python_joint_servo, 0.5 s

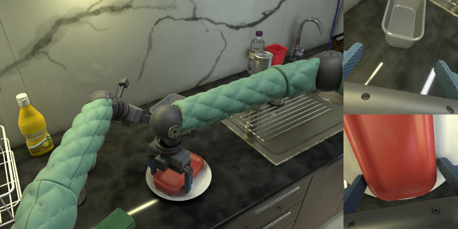R joints 85 2 -93 87 84 -87 151, 703 272 35, 1 -1 -100, -91 -41 0, 110. L joints 79 49 -84 83 119 -45 -49, 956 228 96, 31 -72 -62, -92 -39 0, 110. Torso joints 628. Camera 206 543 670, 71 -40 -58, -51 -86 -3
right.servo_j([1.479, 0.035, -1.622, 1.513, 1.463, -1.512, 2.635])
right.gripper.move(0.110)
left.servo_j([1.383, 0.853, -1.473, 1.456, 2.081, -0.792, -0.853])
left.gripper.move(0.110)
torso.move(0.628)

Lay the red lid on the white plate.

right.servo_j([1.512, 0.032, -1.592, 1.522, 1.487, -1.556, 2.641])
left.servo_j([1.383, 0.853, -1.473, 1.457, 2.080, -0.791, -0.852])
